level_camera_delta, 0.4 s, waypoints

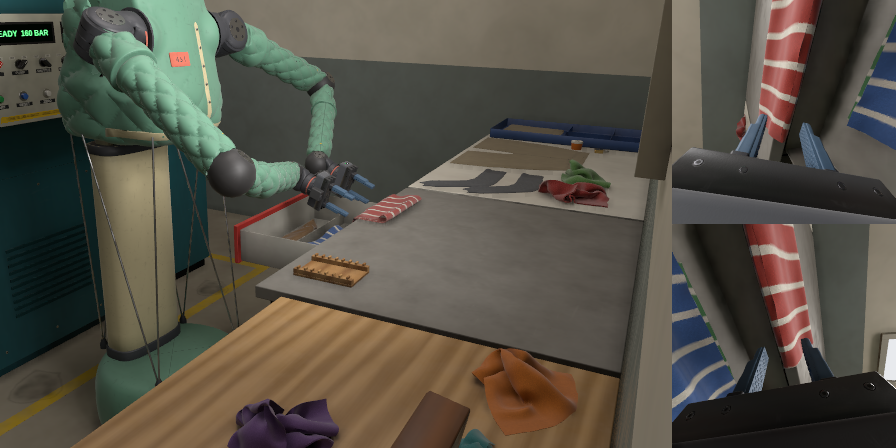R 45 579 1891, 84 34 -42, 31 -94 -15, 47. L 115 578 2029, 81 34 -48, -30 94 17, 46. Base. Camera 1393, 1 32 95, 100 -2 0

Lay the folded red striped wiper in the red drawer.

R504512498496500492500 L504513498495500492500 B500500500
